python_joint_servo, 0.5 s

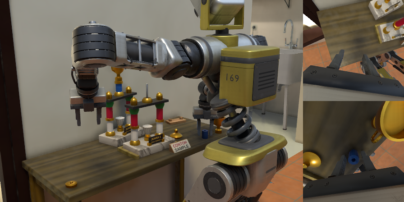R joints 67 65 -106 124 59 -66 108, 299 -251 26, 0 0 -100, -66 -75 -1, 44. L joints 49 109 -62 137 88 -48 3, 318 341 206, 37 -20 -91, -48 -88 0, 54. Torso joints 365. Base. Camera -617 893 532, 72 -65 -24, -67 -74 -1
right.servo_j([1.173, 1.135, -1.850, 2.163, 1.035, -1.155, 1.889])
right.gripper.move(0.044)
left.servo_j([0.856, 1.907, -1.090, 2.396, 1.544, -0.835, 0.058])
left.gripper.move(0.054)
torso.move(0.365)
base.move(0.000, 0.000, 0.000)

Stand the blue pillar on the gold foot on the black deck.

right.servo_j([1.169, 1.123, -1.851, 2.154, 1.033, -1.164, 1.895])
right.gripper.move(0.004)
